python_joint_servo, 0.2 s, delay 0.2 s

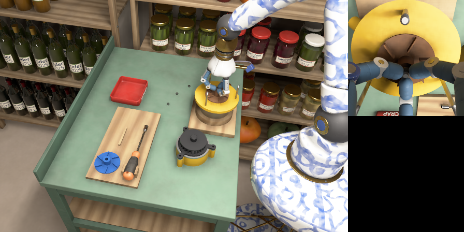R joints 60 22 25 120 -14 40 -86, 362 -239 134, 0 0 -100, 50 86 0, 10, tips 0 -13 132, 11 7 133, -11 7 133. Torso joints 587. Base. Camera 386 595 879, 10 -67 -73, -98 -18 3
arm.servo_j([1.045, 0.376, 0.437, 2.101, -0.243, 0.706, -1.494])
arm.gripper.move(0.010)
arm.move_thumb(0.000, -0.013, 0.132)
arm.move_index(0.011, 0.007, 0.133)
arm.move_middle(-0.011, 0.007, 0.133)
torso.move(0.587)
base.move(0.000, 0.000, 0.000)

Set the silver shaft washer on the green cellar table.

arm.servo_j([1.055, 0.351, 0.447, 2.092, -0.224, 0.738, -1.510])
arm.gripper.move(0.000)
arm.move_thumb(0.000, -0.009, 0.130)
arm.move_index(0.007, 0.004, 0.129)
arm.move_middle(-0.007, 0.004, 0.129)
